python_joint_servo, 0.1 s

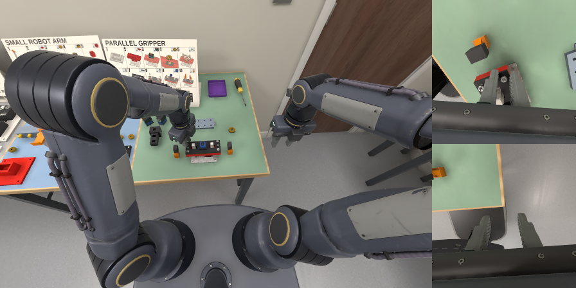R joints 13 1 16 119 -23 63 14, 337 -249 172, 0 0 -100, 0 -100 0, 40. L joints -44 39 -32 106 1 46 79, 427 87 78, 0 0 -100, 88 -47 0, 16. Torso joints 431. Base. Head -4 58. Camera 41 -6 670, 53 -4 -85, -7 -100 0
right.servo_j([0.226, 0.022, 0.286, 2.081, -0.400, 1.095, 0.250])
right.gripper.move(0.040)
left.servo_j([-0.775, 0.679, -0.561, 1.851, 0.009, 0.797, 1.380])
left.gripper.move(0.016)
torso.move(0.431)
base.move(0.000, 0.000, 0.000)
head.move(-0.071, 1.014)

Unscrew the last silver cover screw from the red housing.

left.servo_j([-0.713, 0.663, -0.476, 1.845, -0.065, 0.800, 1.134])
left.gripper.move(0.024)
